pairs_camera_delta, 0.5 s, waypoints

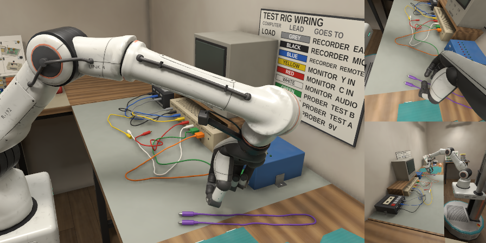R 65 186 738, -32 93 20, 4 -20 98, 5, tips 24 48 155, 25 86 157, 9 62 105, -14 57 93, -30 56 84. Base. Camera 519, 0 -92 -40

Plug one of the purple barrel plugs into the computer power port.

position x=-7 y=+18 z=+9 rotation rx=+0.1 ry=-0.3 rz=-0.6 grip=-1 thumb thumb_x=+0 thumb_y=+0 thumb_z=+0 index index_x=+0 index_y=+0 index_z=+0 middle middle_x=+0 middle_y=+0 middle_z=+0 little little_x=+0 little_y=+0 little_z=-1 | base forward=+0 left=+0 turn_left=+0.0
